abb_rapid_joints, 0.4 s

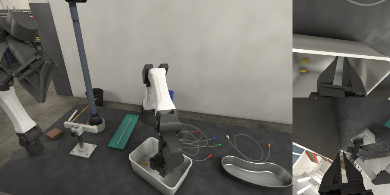R joints 48 -14 66 80 103 -32, 282 -143 371, 64 39 -66, -76 38 -52, 11. L joints 13 24 97 55 88 -53, 420 248 26, 7 -5 -100, 91 41 5, 18. Camera 777 -7 602, -81 33 -49, 38 92 0
T_ROB_R: MoveAbsJ [48.2,-13.6,66.5,79.7,102.8,-32.3], vmax, fine, tool0;
T_ROB_R: g_MoveTo 11.3;
T_ROB_L: MoveAbsJ [12.9,23.9,96.8,54.5,88.4,-52.9], vmax, fine, tool0;
T_ROB_L: g_MoveTo 18.0;

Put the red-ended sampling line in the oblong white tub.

T_ROB_L: MoveAbsJ [12.9,23.9,94.6,57.2,88.4,-52.9], vmax, fine, tool0;
T_ROB_L: g_MoveTo 17.7;
